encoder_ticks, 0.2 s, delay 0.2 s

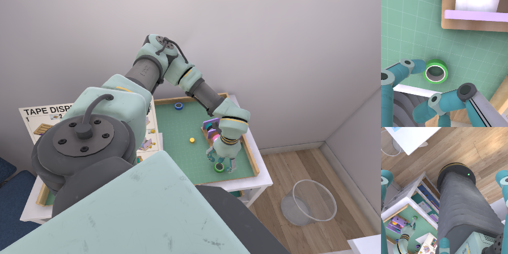R joints 160 56 -124 108 -98 135 2, 334 -333 543, 0 0 -100, -99 11 0, 142, tips 0 -82 147, 71 41 147, -71 41 147. L joints 78 50 -113 120 -137 79 68, 378 243 56, 0 0 -100, 97 25 0, 53, tips 0 -29 102, 32 -18 147, -32 -19 146. Torso joints 455. Base. Head 51 51. Camera 72 59 684, 39 49 -78, 78 -63 0
3868,2687,640,3275,928,3580,2074,142,0,-82,147,71,41,147,-71,41,147,2933,2618,764,3408,488,2948,2826,53,0,-29,102,32,-18,147,-32,-19,146,455,0,0,2048,2632,2633

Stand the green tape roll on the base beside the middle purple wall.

3868,2687,640,3275,928,3580,2074,142,0,-82,147,71,41,147,-71,41,147,2905,2605,749,3370,485,2904,2834,53,0,-29,102,32,-18,147,-32,-19,146,455,0,0,2048,2631,2633
